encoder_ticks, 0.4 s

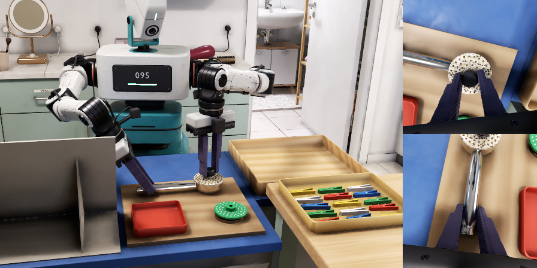R joints 83 0 -55 37 -93 91 -65, 596 51 35, -9 52 -85, 99 17 0, 25. L joints 98 30 -82 68 -88 103 -110, 566 214 73, 0 0 -100, -52 85 0, 28. Torso joints 195. Base. Camera 1777 137 634, -93 4 -35, 4 100 2
2990,2044,1417,2472,987,3082,1313,25,3164,2391,1111,2817,1050,3224,794,28,195,0,0,2048

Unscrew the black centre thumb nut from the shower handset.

2989,2043,1417,2471,986,3081,1312,0,3166,2387,1107,2811,1050,3227,1350,0,195,0,0,2048
